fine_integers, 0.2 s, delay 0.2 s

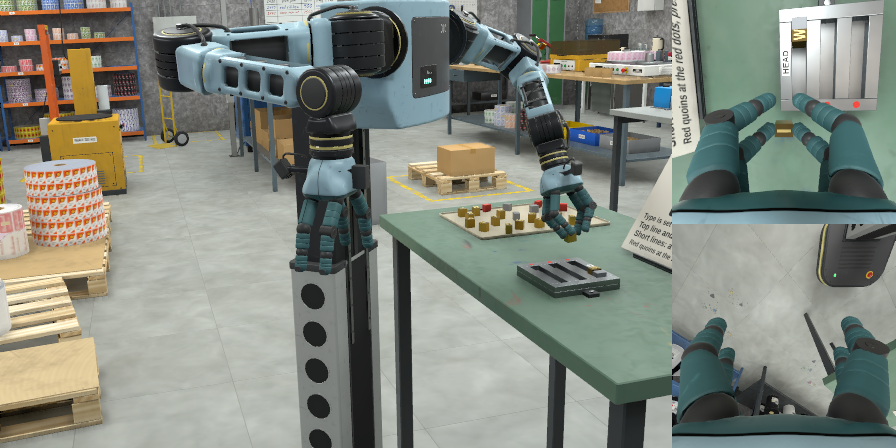R 151 -481 1071, 0 0 -100, 0 100 0, 112, tips 19 -66 131, 19 66 131, -19 66 131, -19 -66 131. L 352 197 946, 34 -25 -91, -75 -65 -10, 16, tips 19 16 131, 19 -16 131, -19 -16 131, -19 17 132. Base. Camera 627 -1361 1369, -46 85 -25, 88 46 -4
15090,-48098,107095,-3,-31398,21,11170,1858,-6592,13113,1857,6576,13119,-1857,6574,13120,-1857,-6577,13119,35205,19681,94625,27079,-12662,6550,1568,1856,1602,13124,1857,-1586,13111,-1857,-1640,13149,-1857,1660,13158,0,0,0

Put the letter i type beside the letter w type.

15131,-48190,107035,-3,-31405,17,11170,1858,-6583,13116,1857,6567,13123,-1857,6567,13122,-1857,-6567,13122,40538,10933,93470,27341,-12477,6836,1598,1856,1539,13042,1857,-1609,13135,-1857,-863,12925,-1857,815,12890,-11,-10,0
